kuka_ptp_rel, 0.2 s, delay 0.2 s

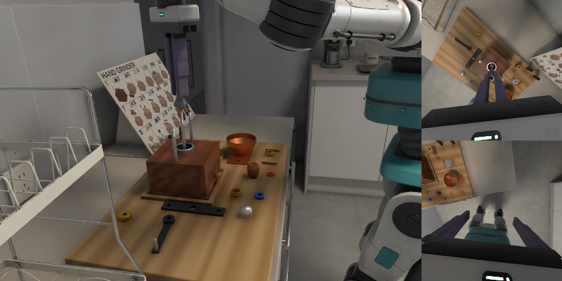R joints 128 13 -84 99 -51 97 -90, 305 7 347, 0 0 -100, 0 -100 0, 128. L joints 105 73 -83 87 93 -112 -97, 428 481 252, 0 0 -100, 93 -37 0, 14. Torso joints 394. Base. Camera -36 998 415, 56 -74 -38, -81 -58 -5

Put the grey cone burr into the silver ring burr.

L: PTP_REL {A1 -1.77, A2 0.89, A3 -0.41, A4 1.17, A5 -0.27, A6 2.14, A7 0.12}
L: GRIP(0.3)
